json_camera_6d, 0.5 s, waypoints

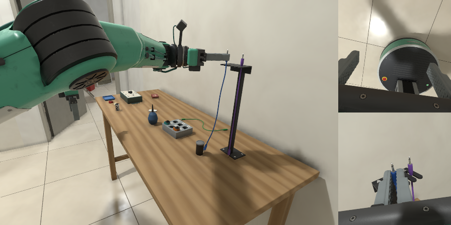R 178 -177 593, 100 3 -2, -3 35 -94, 8. L -407 1 800, -1 93 37, 54 31 -78, 110. Camera 427, 1 -93 -37
{"right": {"position": [0.178, -0.177, 0.593], "rotation": [0.016, -0.937, -0.350, -0.031, 0.349, -0.937], "gripper": 0.008}, "left": {"position": [-0.407, 0.001, 0.800], "rotation": [0.845, -0.191, 0.500, 0.535, 0.314, -0.784], "gripper": 0.110}}

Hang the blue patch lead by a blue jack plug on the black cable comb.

{"right": {"position": [0.196, -0.173, 0.605], "rotation": [0.007, -0.937, -0.350, -0.027, 0.349, -0.937], "gripper": 0.000}, "left": {"position": [-0.407, 0.001, 0.800], "rotation": [0.845, -0.192, 0.500, 0.535, 0.314, -0.784], "gripper": 0.110}}
